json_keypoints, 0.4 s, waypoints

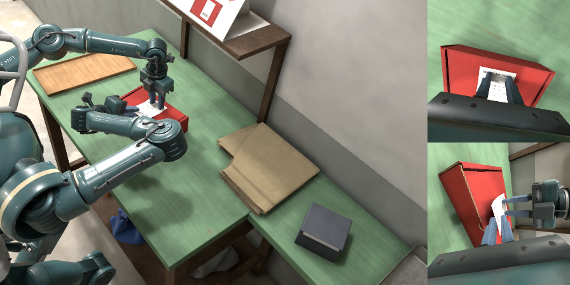R 470 -16 899, 89 5 -45, 45 2 89, 11. L 568 -17 882, 1 0 -100, 4 -100 0, 30. Base. Camera -112 -774 1780, 56 41 -72, 67 -73 11
{"right": {"points": [362.8, -22.0, 953.1, 463.1, -16.6, 885.6, 476.9, -15.9, 913.4]}, "left": {"points": [566.4, -16.8, 1002.4, 569.1, -41.7, 882.4, 566.9, 8.3, 882.5]}, "base": [0.0, 0.0, 0.000]}

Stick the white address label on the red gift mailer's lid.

{"right": {"points": [351.0, -57.6, 1003.8, 421.8, -55.5, 899.0, 470.4, -53.3, 962.2]}, "left": {"points": [566.8, -16.3, 998.4, 568.6, -40.9, 878.4, 566.5, 9.2, 878.5]}, "base": [0.1, 0.0, 0.000]}
